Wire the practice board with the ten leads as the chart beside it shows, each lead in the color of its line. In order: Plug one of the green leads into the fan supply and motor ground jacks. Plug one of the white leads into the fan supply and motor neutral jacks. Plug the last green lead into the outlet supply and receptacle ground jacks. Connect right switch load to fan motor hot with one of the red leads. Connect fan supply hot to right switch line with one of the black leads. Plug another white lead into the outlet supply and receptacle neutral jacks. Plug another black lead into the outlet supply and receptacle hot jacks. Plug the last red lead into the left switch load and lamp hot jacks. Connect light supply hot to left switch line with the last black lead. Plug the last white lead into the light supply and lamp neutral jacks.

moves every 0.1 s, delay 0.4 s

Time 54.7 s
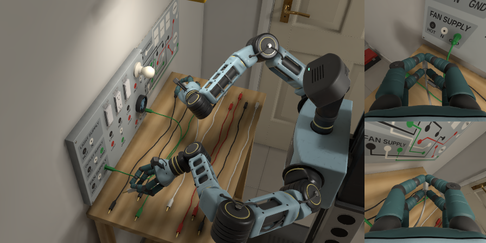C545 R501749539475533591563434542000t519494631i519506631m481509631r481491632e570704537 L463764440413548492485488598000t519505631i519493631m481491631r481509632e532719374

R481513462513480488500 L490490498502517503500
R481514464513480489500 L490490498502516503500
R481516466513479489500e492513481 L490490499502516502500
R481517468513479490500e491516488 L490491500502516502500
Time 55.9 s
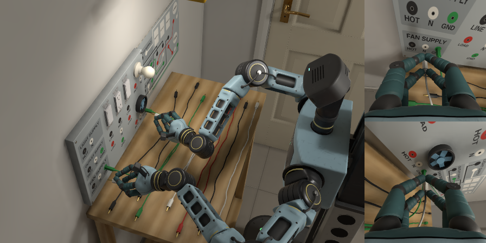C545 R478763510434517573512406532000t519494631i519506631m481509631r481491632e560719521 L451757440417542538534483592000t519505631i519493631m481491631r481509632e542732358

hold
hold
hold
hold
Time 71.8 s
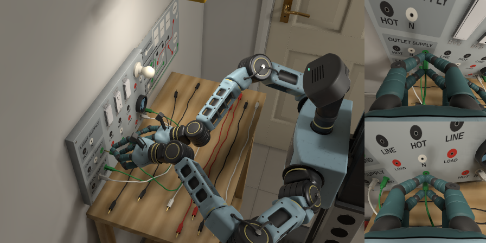C545 R464756483412540525534517592000t519494631i519506631m481510632r481492632e563712522 L452735450417540538534482592000t519505631i519494632m481491631r481510631e539720365

L502499503
hold
hold
R501499501
hold
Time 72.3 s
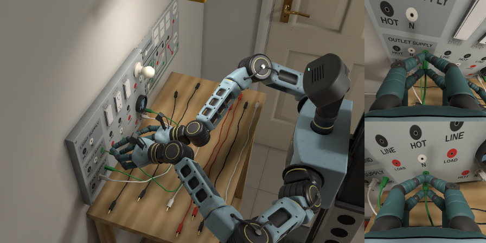C545 R464756483412540525534517592000t519494631i519506631m481510632r481492632e563711522 L452735450417540538534482592000t519505631i519494632m481491631r481510631e539719365

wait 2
R500499502 L499501501
R497499503 L496502501
R496499504 L495502501
R495500504 L494501502
R495500504 L494500502
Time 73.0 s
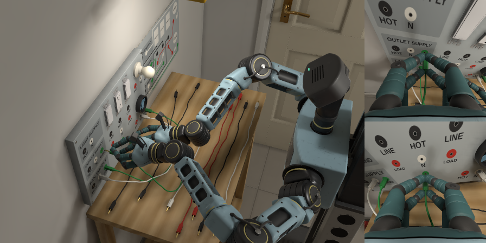C545 R464756483412540525534517592000t519494631i519506631m481510632r481492632e563711522 L452735451417540538534482592000t519505631i519494632m481491631r481510631e539719365

R495499503 L495499503
R494499503e495510500 L495499503
R493500503e494513501 L495499503
R492501503e494515502 L494499503
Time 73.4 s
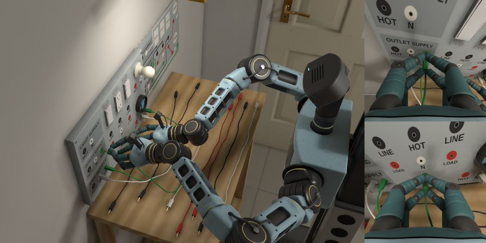C545 R462756484412540525534517592000t519494631i519506631m481510632r481492632e563712522 L449736451417540538534482592000t519505631i519494632m481491631r481510631e538719367

R492502503e494514501 L494500504
R492501504e495511500 L493500504
R492501505 L493501504
R494501504 L494501503
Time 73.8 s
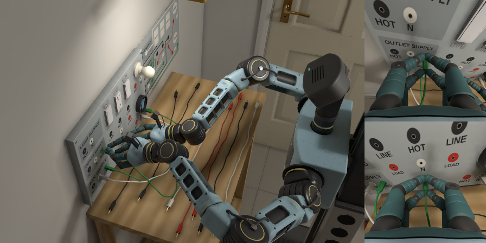C545 R460756484412540525534517592000t519494631i519506631m481510632r481492632e561715522 L448736452417540538534482592000t519505631i519494632m481491631r481509631e537719368

hold
hold
L498500502
hold
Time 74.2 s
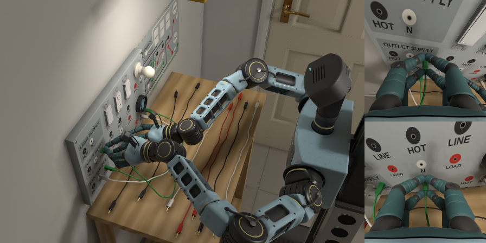C545 R458757485412540525534517592000t519494631i519506631m481510632r481492632e560718523 L446736452417540538534482592000t519505631i519494632m481491631r481509630e536718369

hold
R494500504 L495501503
R491501505 L492502504
R489502507 L490503505
R487503508 L488504506
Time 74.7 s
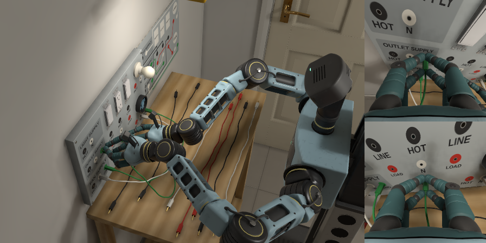C545 R458757485412540525534517592000t519494631i519506631m481510632r481492632e560718523 L446736452417540538534482592000t519505631i519494632m481491631r481509630e536718370

R485504508 L486505506
R484505509 L485506506
L487506506
R487505506
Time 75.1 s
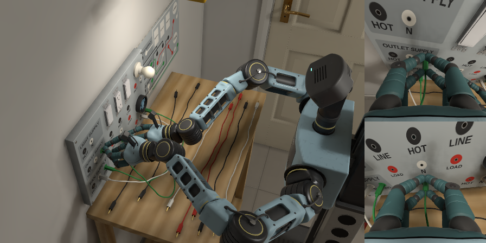C545 R458757485412540525534517593000t519494631i519506631m481509632r481492632e560719522 L445736452417540538534482592000t519505631i519494632m481491630r481509630e535717371

hold
hold
hold
R495502504 L495502502
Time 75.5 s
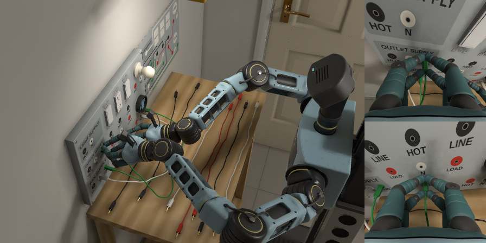C545 R457757485412540525534517593000t519494631i519506631m481509631r481492631e559720522 L444736453417540538534482592000t519505631i519494632m481491630r481509630e534717372

R501499501i500493497 L502499499
R503498501t500501499i500497498m500494498r500504498 L504498499t500498498i500505497m500503499r500498499
R504498500t500495499i500504499m500501499r500497499 L505498499t500505499i500496498m500497500r500503500
R506498500t500491500i500509500m500506500r500493500 L507498499t500510500i500491499m500493501r500506501
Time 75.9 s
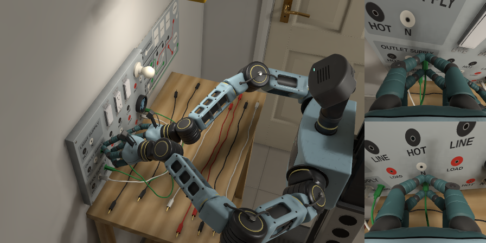C545 R457757485412540525534517593000t519494631i519506631m481510631r481492631e559720522 L444736453417540538534482592000t519505631i519494632m481491630r481509630e534717372

R510498499t500491500i500510500m500507500r500492500 L510498498i500491500m500493501r500507501
R521497501m500507500r500493500 L519496493m500494501
R532497504500502501500i500504500m500503500r500497500 L528495487499499500500t500503500m500497500
R541499513500507499500 L534496484498494498500m500499500r500501500
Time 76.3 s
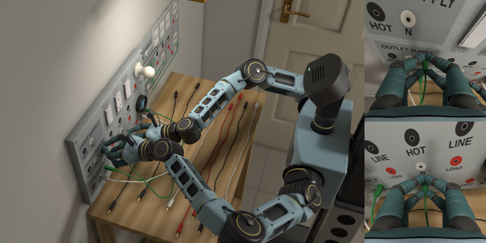C545 R457757486412540525534517592006t519488631i519510631m481512631r481488631e560718523 L445736453417540538534482592006t519512631i519489631m481488630r481512630e535718370

R545502523499514498500 L535499483497488496500i500499500
R546505531499520496500 L533503483497482494500
R546508536498523495500t500498500i500502500m500502500r500498500 L531506484497478493500t500502500i500497500m500498500r500502500
R546508539498525495500 L529508484497477493500i500498500
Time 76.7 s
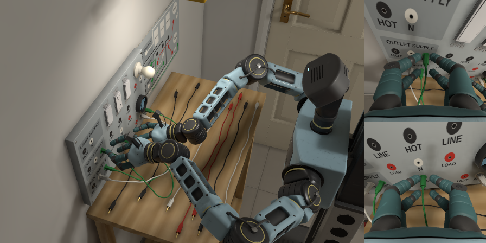C545 R466756487413540528537517591016t519484631i519516631m481516631r481484631e562714527 L453735449416541535531483593016t519516631i519485631m481484631r481516631e539720365

R546509540498526495500 L528510484497476493500
R546509541499526495500e505493508 L527512484497476493500e496483513
R546509542499526495500 L527514484497476493500
R546510542499526495500 L527516484497476494500
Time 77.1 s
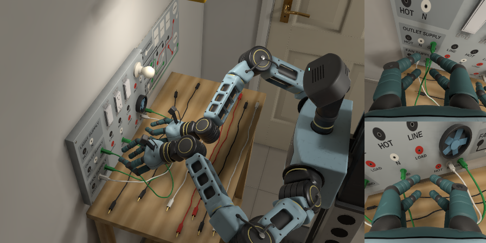C545 R479759497421543544555518582019t519482631i519517631m481517631r481483631e565710531 L461737444414547519512484598019t519518631i519483631m481483631r481517631e540719364

R547510542499527495500 L527518485497475494500
R548510542499527495500 L527520485497475494500
R548510542499527495500e507495513 L527521485497475495500
R549510541498527495500e510491511 L528522485497475496500
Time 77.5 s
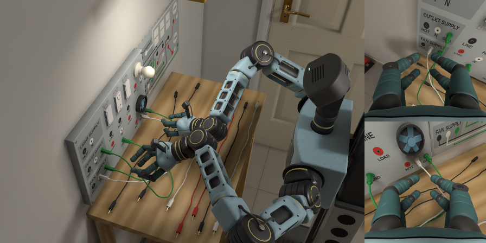C545 R493762509437548562575516564020t519482631i519518631m481518631r481482631e566707535 L469741438415553496487486598020t519518631i519482631m481482631r481518631e539715368

R549510541498527495500e512486508 L528523485497475496500
R550510540498527495500e513486508 L528525485498475496500
R551510540499527495500e512490513 L528527485498475497500
R551510540499526495500e511494517 L528528486497475497500
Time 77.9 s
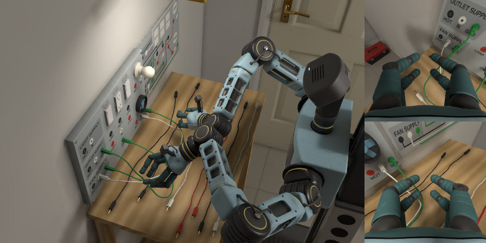C545 R510765524461552576592513538020t519482631i519518631m481518631r481482631e569706540 L478749432423557471459491591020t519518631i519482631m481482631r481518631e537712373

R551511539499526495500e513491515 L528530486497476497500e487498523
R551511538498526495500e513492515 L528531487497476498500e489493526
R550511537498527495500e512495518 L528532487496476498500e490493527
R548511534498527495500 L527532488496476499500e491491530
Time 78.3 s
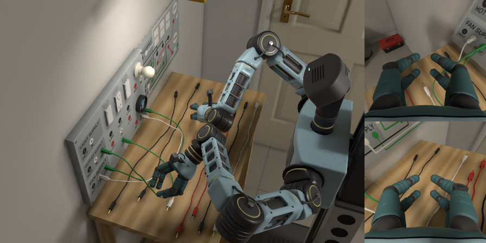C545 R523768535482554582598509515020t519482631i519518631m481518631r481482631e573702543 L486756427434559454439493579020t519518631i519482631m481482631r481518631e533710378

R545512532499526495500 L524532489496477499500e489496530
R539514528499522495500 L519532491496480499500e488502526
R531514523499517496500 L515529493497484499500
R520511515 L510521496
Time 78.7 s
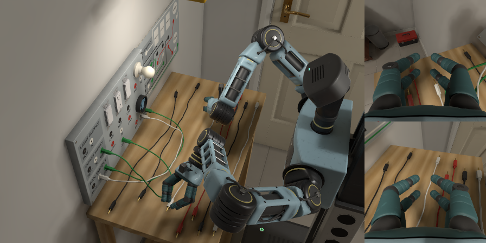C545 R541772547511556582599504485020t519482631i519518631m481518631r481482631e577700549 L495767422451558435419498559020t519518631i519482631m481482631r481518631e530708386

R511506508500506499500 L506512498
L503505499500498500500
hold
hold
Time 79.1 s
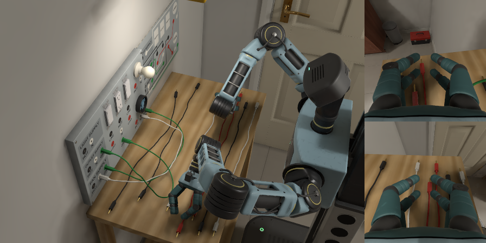C545 R550776554526556578595500468020t519482631i519518631m481518631r481482631e579702555 L500776420463556426411500545020t519518631i519482631m481482631r481518631e527709393

hold
hold
hold
R501500499
hold
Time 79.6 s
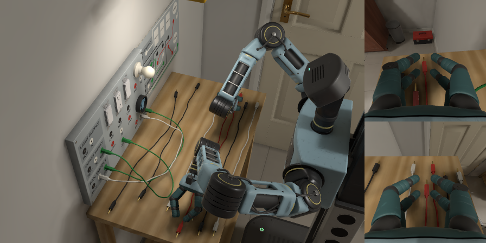C545 R551777554528556578594500466020t519482631i519518631m481518631r481482631e579702556 L500777420464556425410500544020t519518631i519482631m481482631r481518631e526710394

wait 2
R501502498504499499500 L501502499496500502500
R502505497508499497500t500501500i500499500m500499500r500501500 L501505499492500504500t500499500i500501500m500501500r500499500e496498520
R502508496511499496500t500503499i500494498m500494498r500506498 L501509499490500505500t500496499i500506498m500505499r500495499e494499527
R502511496511499496500t500503500i500497500m500497500r500503500 L500511500490500505500t500497500i500502500m500503500r500497500
R502513497509498497500t500503500i500495499m500495499r500505499 L501513500491499504500t500497499i500505498m500504499r500495499
R502514497508499498500i500500501m500500501r500500501 L501514500493499503500t500501500i500499500m500499500r500501500
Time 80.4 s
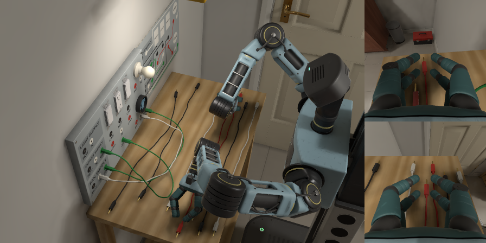C545 R551778554528552581594500467020t519482631i519518631m481518631r481482631e578703554 L500777420462551423410500544019t519518631i519483631m481482631r481518631e526710396

R502513498505499499500t500502499i500496499m500496499r500504499 L501513500495500502500t500500501m500500501r500500501
R501511499t500504501i500497501m500497501r500503501 L501511500t500497501i500503501m500503501r500497501
R501508500t500504500i500496500m500496500r500504500 L501508500499500501500i500503501
R501506500t500504501i500497501m500497501r500503501 L501506500t500494500m500505500r500495500
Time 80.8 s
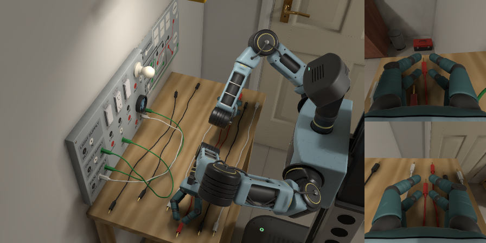C545 R551781553529542586595500468012t519485631i519514631m481514631r481486631e572706549 L500781419461542418410500543013t519515630i519486630m481485630r481515630e523711403

R501504500t500505500i500496500m500496500r500504500 Lt500494500i500505500m500505500r500494500
R501504500t500505500i500495500m500496500r500505500 L501502500t500494500i500505500m500505500r500494500
Rt500506500i500495500m500495500r500503500 Lt500494500i500505500m500506500
Rt500505500i500495500m500494500r500501499 Li500505500m500501499r500498499
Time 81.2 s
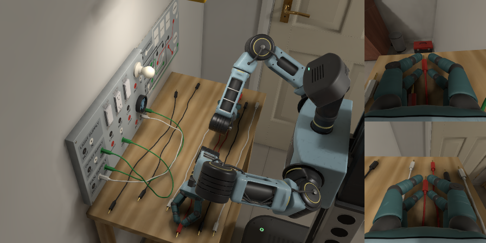C545 R551784553529540587595500468005t519489631i519510631m481511631r481489631e570708547 L500784419461540417410500543008t519512631i519488631m481488631r481512631e522713406

Rt500506500i500495500m500499500r500501499 Lt500498498i500503498m500505497r500493497
R500503502t500506499i500493499 L500502500t500497498i500505498m500507497r500491497
R500500502t500504498i500494497m500495498r500506498 L500499500r500491497
R500497501t500507496i500489495m500490496r500510497 L501495500t500496499i500505498m500507498r500491497
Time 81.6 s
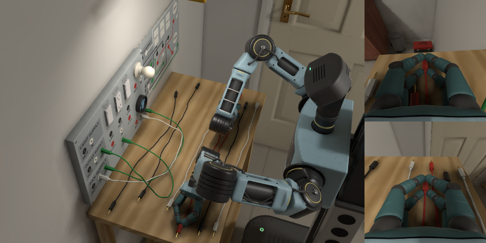C545 R551783552529540587595500468000t519494632i519507632m481509632r481489632e570709547 L500784419460540418410499543000t519506632i519492632m481490632r481512632e522713406

R500492501m500489496r500510497 L501491500t500495498i500506497m500508497r500489496
R500487500 L502486501e506487500
R501483498 L503482502r500490496e508483503
R501482497 L503482503e509482505
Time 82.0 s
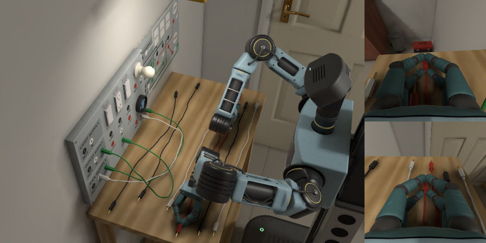C545 R551783553529541587595500468000t519495632i519507632m481509632r481491631e570708547 L500784420461540418410500543000t519505631i519493631m481491631r481510632e522713406

R501487497 L502486502e507487504
hold
hold
R501498500
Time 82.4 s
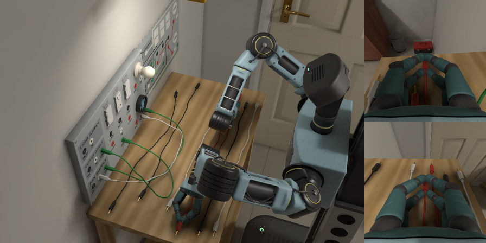C545 R551779552529541587595500469000t519495632i519507632m481508632r481490632e572706548 L500779420460541418410500543000t519505631i519493631m481491631r481510632e524709406

R501499500
hold
hold
hold
